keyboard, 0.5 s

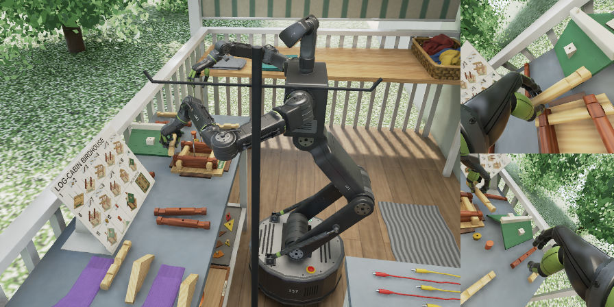R -182 708 1812, -22 97 -11, -89 -24 -39, 36, tips 15 21 125, 24 72 125, 7 73 125, -10 41 66, -21 39 60. L -280 834 1427, 0 100 0, 100 0 5, 18, tips 15 -30 124, 23 -64 125, 6 -64 125, -10 -43 56, -22 -41 51. Base. Camera 942, -1 53 85, 100 3 0

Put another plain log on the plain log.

L> d37 f3 w2 e12 x15 middle 1 -1 1
